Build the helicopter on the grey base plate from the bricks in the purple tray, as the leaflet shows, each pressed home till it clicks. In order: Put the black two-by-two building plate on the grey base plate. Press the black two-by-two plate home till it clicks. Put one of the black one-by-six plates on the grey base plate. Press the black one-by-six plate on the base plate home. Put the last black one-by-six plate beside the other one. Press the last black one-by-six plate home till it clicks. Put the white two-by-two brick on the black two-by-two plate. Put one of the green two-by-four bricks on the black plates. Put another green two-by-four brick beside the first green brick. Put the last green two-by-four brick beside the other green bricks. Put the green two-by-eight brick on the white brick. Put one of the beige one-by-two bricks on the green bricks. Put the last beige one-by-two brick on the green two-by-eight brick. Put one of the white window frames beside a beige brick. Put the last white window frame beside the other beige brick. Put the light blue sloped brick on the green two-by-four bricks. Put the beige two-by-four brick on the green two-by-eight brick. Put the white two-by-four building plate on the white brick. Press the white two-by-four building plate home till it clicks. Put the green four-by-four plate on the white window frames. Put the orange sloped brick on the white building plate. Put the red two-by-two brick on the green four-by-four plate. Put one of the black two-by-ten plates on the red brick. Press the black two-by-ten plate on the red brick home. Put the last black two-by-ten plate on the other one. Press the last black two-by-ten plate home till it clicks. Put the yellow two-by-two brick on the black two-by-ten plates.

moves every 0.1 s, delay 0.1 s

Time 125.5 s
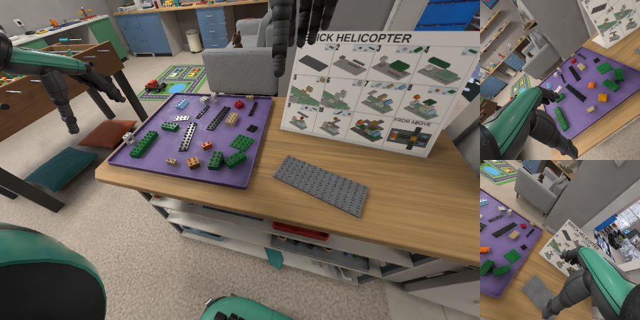C548 R515522317500600500535500594096t515488623i521606624m504606625r487607622l472604602e580500256 L419543327500600501465501406096t515512623i521394624m504394625r487393622l472396602e378552251

hold
R505500496e505497496
R512500491e513493489
R521499485e521495485
R528499480e527499482
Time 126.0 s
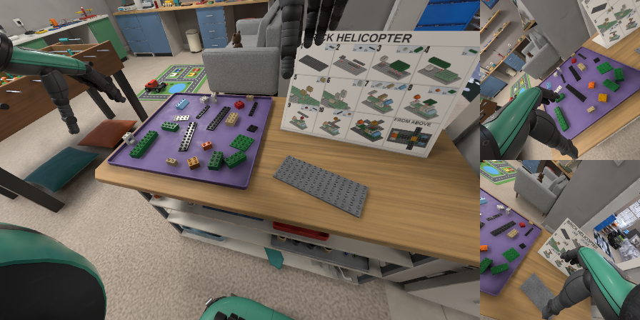C548 R518522314500600500535500594096t515488623i521606624m504606625r487607622l472604602e582498254 L419544327500600501465501406096t515512623i521394624m504394625r487393622l472396602e378552251

R535499475
R541500470e538500467
R545499468e539500460
R546499466e537505458 L500499499
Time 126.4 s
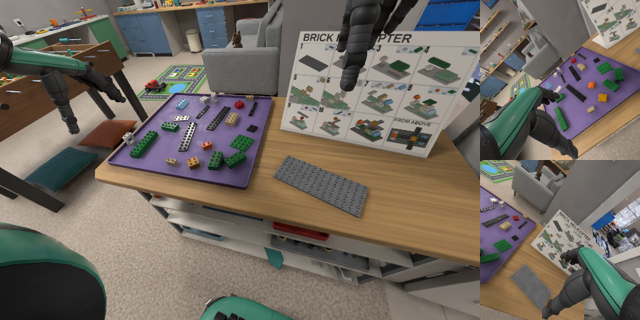C548 R534522303500600500535500594096t515488623i521606624m504606625r487607622l472604602e597499243 L419544327500600501465501406096t515512623i521394624m504394625r487393622l472396602e378552251

R546500467
R546499467
R546499467
R546499467
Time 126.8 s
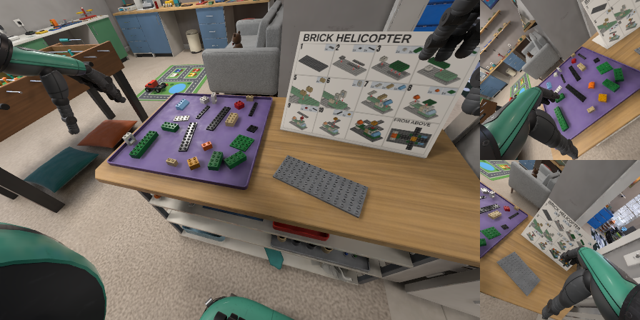C548 R554522289500600501535499594096t515488623i521606624m504606625r487607622l472604602e612503225 L419544327500600501465501406096t515512623i521394624m504394625r487393622l472396602e378552251

R547500467499501500500
R547500467
R546499467
R545499468
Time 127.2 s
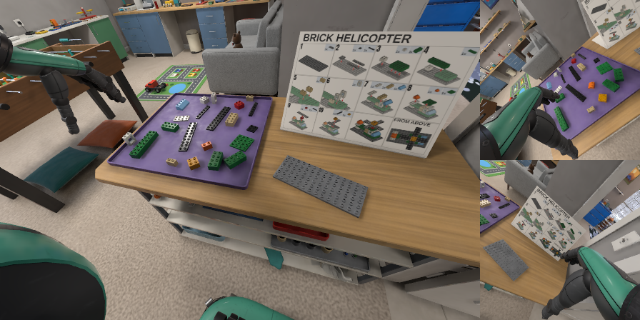C548 R574522275499600501535500594096t515488623i521606624m504606625r487607622l472604602e621513203 L419544327500600501465501406096t515512623i521394624m504394625r487393622l472396602e378552251

R541500471
R535500474
R528499480
R521499486
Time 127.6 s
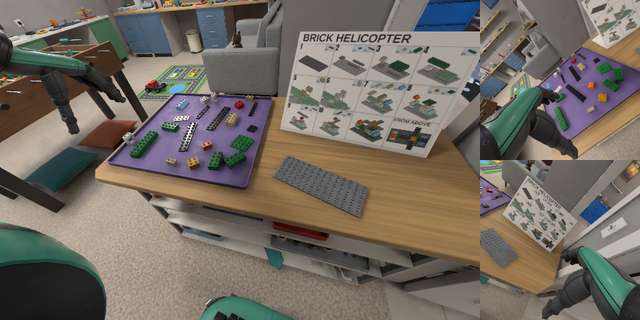C548 R591522263499600500535500594096t515488623i521606624m504606625r487607622l472604602e622522184 L419544327500600501465501406096t515512623i521394624m504394625r487393622l472396602e378552251

R512500491
hold
hold
hold
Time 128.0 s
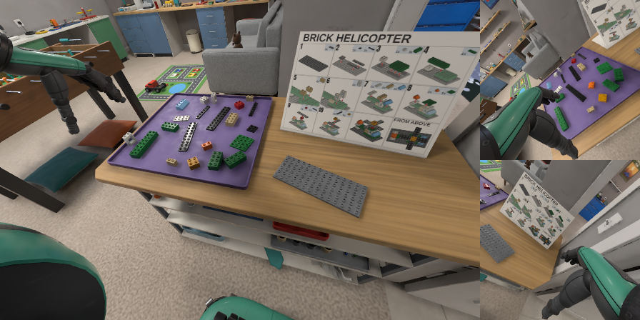C548 R595522260500600500535500594096t515488623i521606624m504606625r487607622l472604602e621525178 L419544327500600501465501406096t515512623i521394624m504394625r487393622l472396602e378552251

hold
B500501499
B499506492
B498515479
B497526465
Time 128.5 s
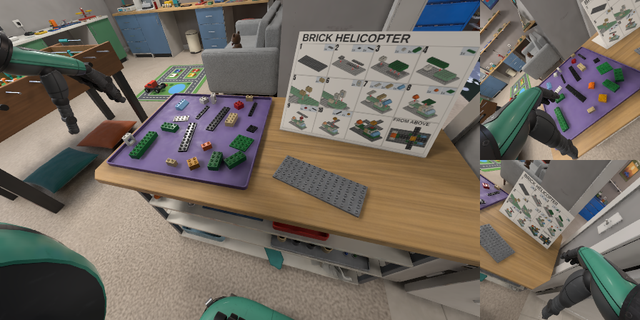C548 R595522260500600500535500594096t515488623i521606624m504606625r487607622l472604602e621524178 L419543327500600501465501406096t515512623i521394624m504394625r487393622l472396602e378552251

B496535453
B496542442
B496548434
B495552429
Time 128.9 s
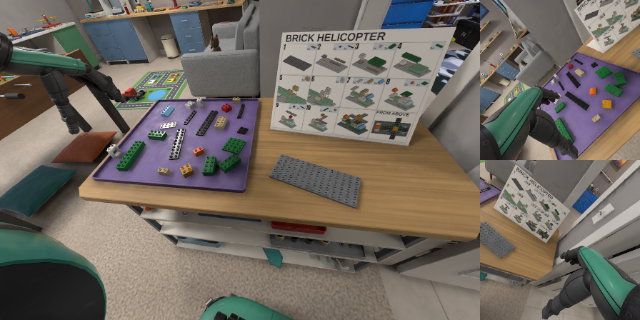C547 R595522260500600500535500594096t515488623i521606624m504606625r487607622l472604602e618525175 L419543327500600501465501406096t515512623i521394624m504394625r487393622l472396602e377552255

B495553427
B496553428
B496550433
B496545440
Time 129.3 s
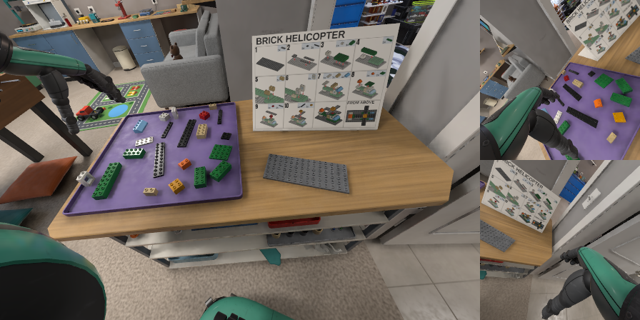C547 R595522260500600500535500594096t515488623i521606624m504606625r487607622l472604602e621525178 L419544327500600501465501406096t515512623i521394624m504394625r487393622l472396602e379552251

B496537449
B496529460
B497519474
B499509488
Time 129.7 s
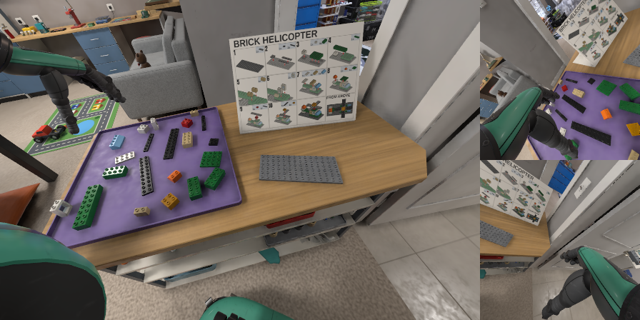C548 R595522260500600500535500594096t515488623i521606624m504606625r487607622l472604602e622525178 L419544327500600500465500406096t515512623i521394624m504394625r487393622l472396602e379552251

hold
hold
hold
hold
